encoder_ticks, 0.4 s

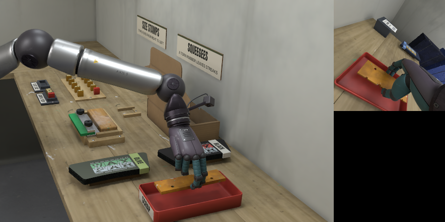R joints 27 65 27 44 -63 63 80, 726 -301 72, 1 0 -100, 27 -96 1, 43, tips 15 15 124, 24 73 125, 6 73 126, -10 43 56, -22 42 51. Torso joints 604. Base. Camera 517 -1223 631, 14 92 -37, 99 -13 4
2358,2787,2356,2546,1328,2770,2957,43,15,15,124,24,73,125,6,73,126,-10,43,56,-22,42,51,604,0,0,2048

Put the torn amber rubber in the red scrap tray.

2356,2815,2344,2574,1307,2731,2991,28,16,34,121,22,64,123,6,64,123,-10,44,55,-21,41,51,605,0,0,2048
